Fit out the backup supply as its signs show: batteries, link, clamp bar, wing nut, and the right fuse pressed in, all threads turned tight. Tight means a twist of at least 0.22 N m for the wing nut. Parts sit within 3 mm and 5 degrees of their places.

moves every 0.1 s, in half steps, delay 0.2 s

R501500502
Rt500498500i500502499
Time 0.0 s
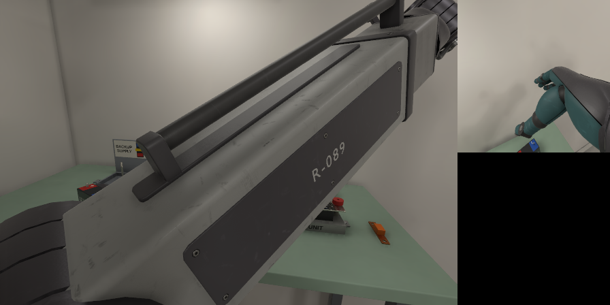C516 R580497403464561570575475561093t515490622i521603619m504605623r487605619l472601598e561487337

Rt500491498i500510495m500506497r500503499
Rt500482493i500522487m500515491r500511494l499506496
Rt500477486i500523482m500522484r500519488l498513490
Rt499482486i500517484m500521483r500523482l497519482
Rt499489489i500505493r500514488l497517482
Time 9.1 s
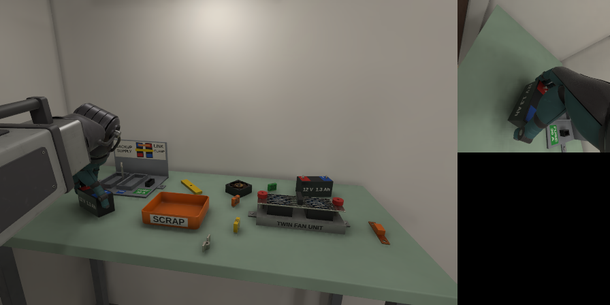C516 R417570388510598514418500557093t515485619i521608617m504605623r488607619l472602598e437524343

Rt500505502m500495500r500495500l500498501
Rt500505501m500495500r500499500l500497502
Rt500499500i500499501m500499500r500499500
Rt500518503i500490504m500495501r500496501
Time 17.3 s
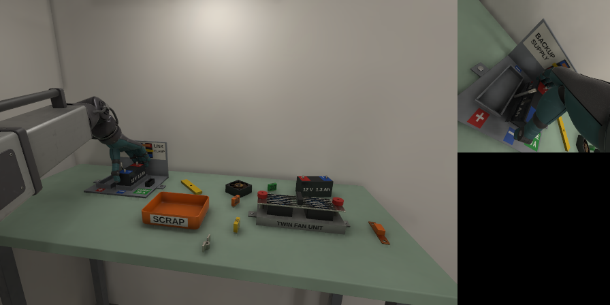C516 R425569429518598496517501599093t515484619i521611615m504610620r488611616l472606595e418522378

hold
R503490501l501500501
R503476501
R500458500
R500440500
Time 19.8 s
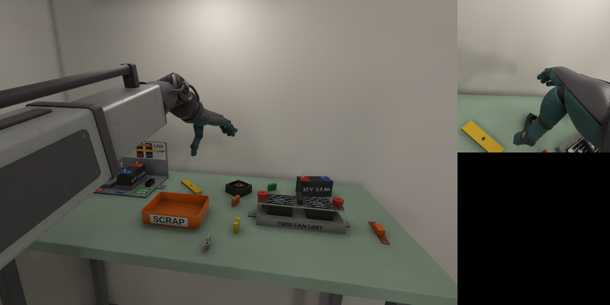C516 R494542424510593534569469565093t514479616i521615612m504617616r488617613l471612590e466510363

R606506496500532504500
R606506496500532507500
R606506496499530510500
R606508496497528515500
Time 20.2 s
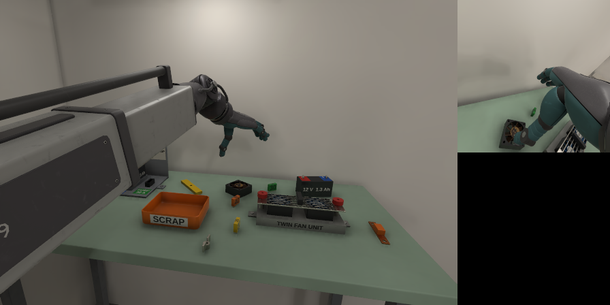C516 R517543423514593533584472546093t514479616i521615612m504617616r488617613l471612590e481510367

R608508495498528520500
R607508493499526519500
R605510494501522518500
R601512495501518518500
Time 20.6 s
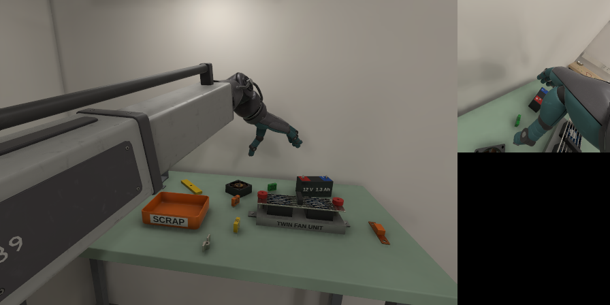C516 R540544422509595530595483526093t514479616i521615612m504617616r488617613l471612590e500508374

R591514493502516515500
R578516494504514511500
R561522497504510507500
R540526498502508503500
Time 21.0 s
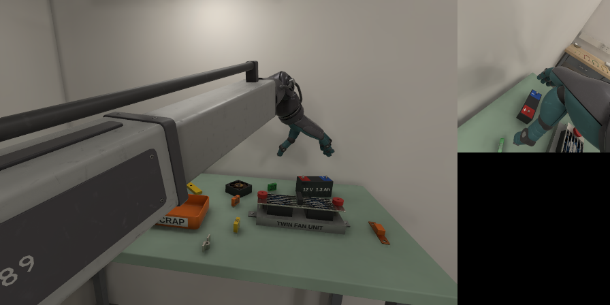C516 R561547420501595530599496512093t514479616i521615612m504617616r488617613l471612590e521507378

R522526499
R509522499
R502514499
hold
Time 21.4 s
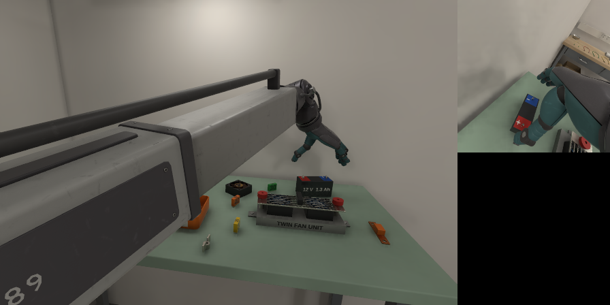C516 R571552420498595532600500506093t514479616i521615612m504617616r488617613l471612590e530511378

hold
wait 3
R498500501
hold
hold
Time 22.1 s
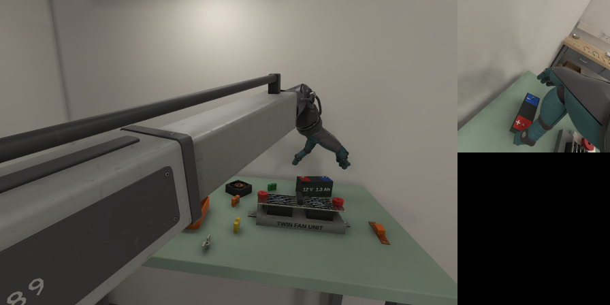C516 R571554419499595532600499506093t514479616i521615612m504617616r488617613l471612590e530512378

R501502502
R498512501
R498526501
R498540501500502500500
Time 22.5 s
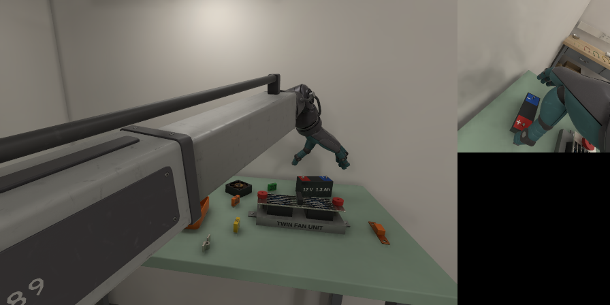C516 R571555420499595532600499506093t514479616i521615612m504617616r488617613l471612590e530513378

R496548500
R497548499
R500542500
R500532500
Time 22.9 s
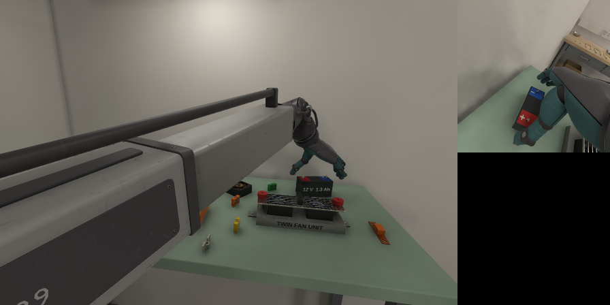C516 R570563420499595532600499505093t514479616i521615612m504617616r488617613l471612590e530519378

R500518500
R500508500
hold
hold
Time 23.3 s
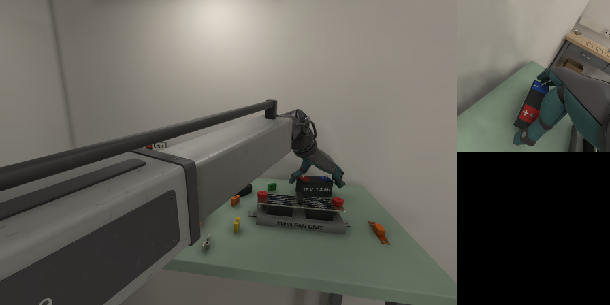C516 R570569420499595532600499505093t514479616i521615612m504617616r488617613l471612590e529526378

Rt501501501i500498501m500498501r500498501l500499501
Rt501504502i500495503m500495503r500494504l500496504
hold
Rt500504502i500496503m500496503r500495503l500495503
Ri500496503m500496503r500494503l500496503
Ri500495503m500495503r500494503l500496503
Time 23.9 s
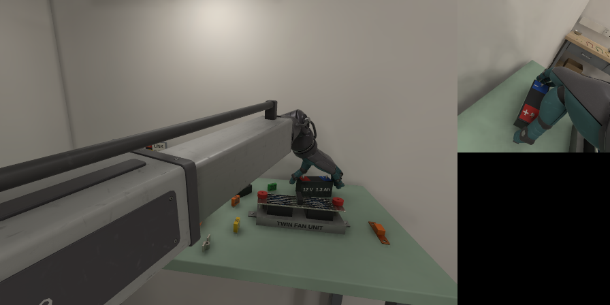C516 R570569420499595532600499505093t515482617i521611615m504613618r488612616l471609593e529526378

Rt500502501i500494503m500495503l500495503
Rt500503502i500494503m500494502r500496501l500495503
Rt500504502i500499500m500495501r500501500l500496503
Rm500495500l500498501
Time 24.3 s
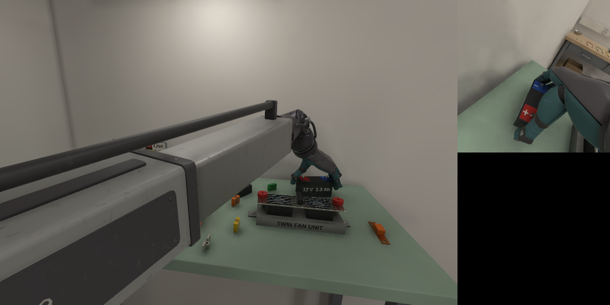C516 R570569420499595532600499505093t515484619i521606618m504607622r488607619l472604597e529526378

Rt500505502m500495500
Rt500504501m500495500l500498501
Rt500504501m500494500l500497502
Rt500499500i500498500m500499500r500498500
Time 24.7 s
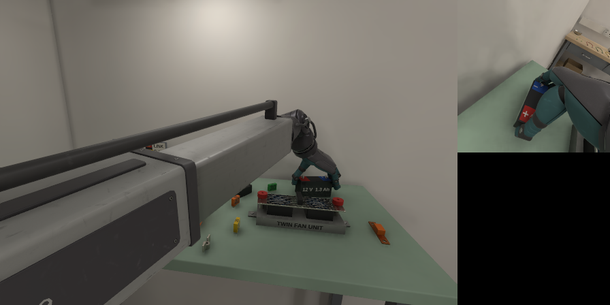C516 R570569420499595532600499505093t515489621i521606618m504601623r488608619l472600599e529526378

Rt501517503i500489504m500495501r500495502l500497502
Rt501538501i499480505m500489501r500493502
Rt503554496i499474505m500484501r500493502
R501502502
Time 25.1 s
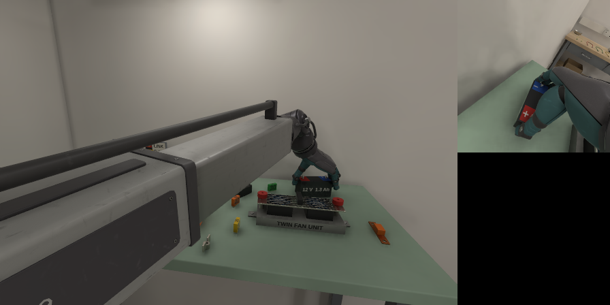C516 R570569420499595532600499505093t515490622i521604619m504599623r488606619l472597601e529526378

Rt503554495i499473504m500483499l500499501
hold
hold
R499490503
R497476502
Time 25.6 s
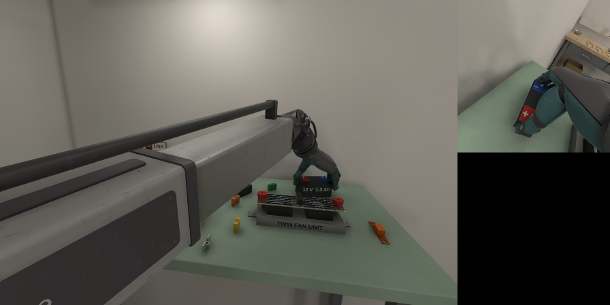C516 R570569419499595532600499505093t515492622i521603619m504598623r487603620l472595602e529526378

R481462499499496498500
R461454497499492498500
R433454497498490497500
R412460496497486495500
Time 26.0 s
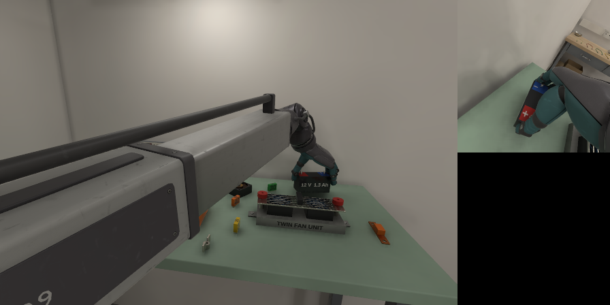C516 R568564420499595531600499507093t515492623i521602619m504598623r487603620l472595602e528522378

R403466496497484490500t502553495m501482500r502495501
R400472498497482488500
R396476500500480484500
R394476501501478481500
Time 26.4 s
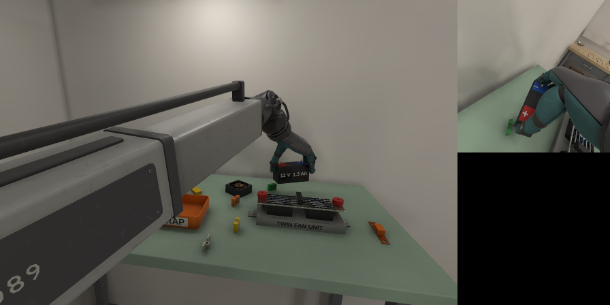C516 R549557419501595530598493517093t515492623i521602619m504598623r487603620l472595602e512516374

R396476500501478481500
R396478500501478481500
R397478502502476483500
R398478504500472488500
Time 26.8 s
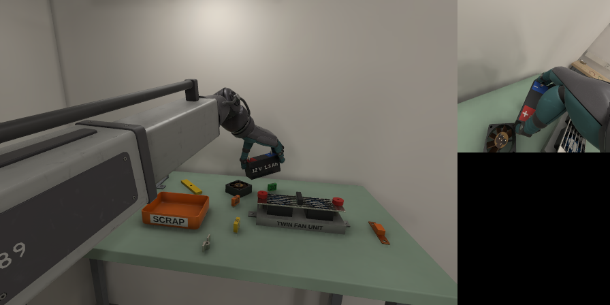C516 R526552419510595531592479533093t515492623i521602619m504598623r488602620l472595602e490516369

R398480504498472492500
R399482505497472495500
R400482507498470497500t501553495i499475504r501496501
R397480506498470497500
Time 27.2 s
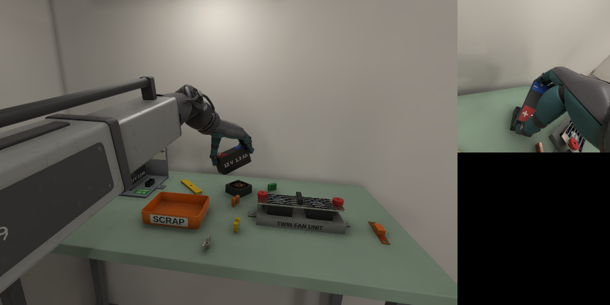C516 R503548420513594533581471550093t515492623i521602619m504598623r488602620l472595602e472515363

R397480506496470498500
R398480508496470498500
R401482509498470497500
R402482511497470499500
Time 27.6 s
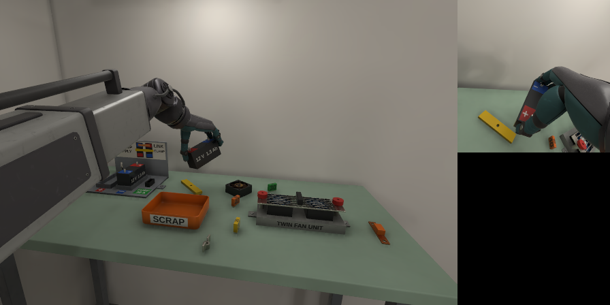C516 R480545422509594533567470568093t514492623i521602619m504598623r488602620l472595602e458513360

R403480512492472507500
R401480513487470514500
R402482515485470518500
R401482516484470521500
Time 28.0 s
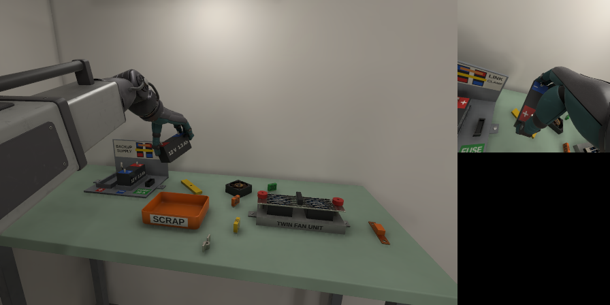C516 R458542424500595530551474582093t514492623i521602619m504598623r488603620l472595602e446509359

R403484517484472523500
R404484518485474522500
R407484519488476519500
R412488519490480515500
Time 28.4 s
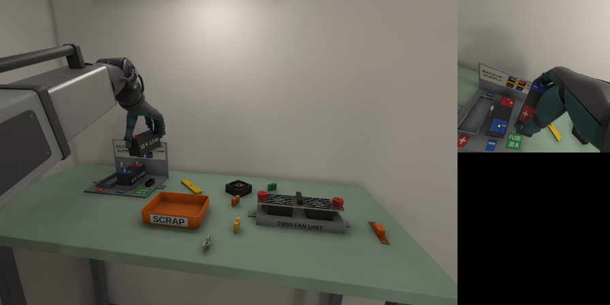C516 R435539427481597517534490593093t514492623i521603619m504598623r488603620l472595602e439502366

R422492517494484510500
R430496515497488506500
R449506511499490505500
R466518508
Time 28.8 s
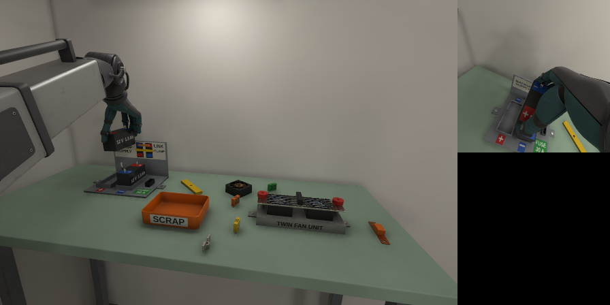C516 R415538431471595508521499598093t514492622i521603619m504599623r488603620l472595602e430499374

R484536505501498502500
R497554502
R503564501
R504566500
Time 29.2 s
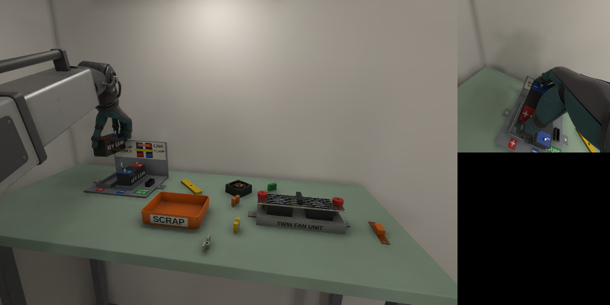C516 R408544432469595506518499598093t514492622i521603619m504599623r488603620l472595602e425503377

R503556498
R503544498
R503528498t504552495m501481500r500495501
R502516499
